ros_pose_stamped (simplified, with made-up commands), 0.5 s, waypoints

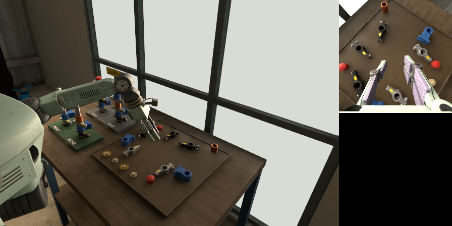R 696 -150 933, 13 -45 -89, -96 -29 1, 43. Base. Camera 0 -486 1443, 82 32 -47, 37 -93 2
pose: {position: {x: 0.6961, y: -0.1501, z: 0.9325}, orientation: {x: 0.781, y: -0.577, z: 0.189, w: 0.147}}
gripper: {position: 0.0433}
base: {forward: 0.0000, left: 0.0000, turn_left: 0.000}

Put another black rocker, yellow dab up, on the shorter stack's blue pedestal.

pose: {position: {x: 0.7985, y: -0.2795, z: 0.8948}, orientation: {x: 0.737, y: -0.637, z: 0.173, w: 0.146}}
base: {forward: 0.0002, left: 0.0001, turn_left: 0.000}
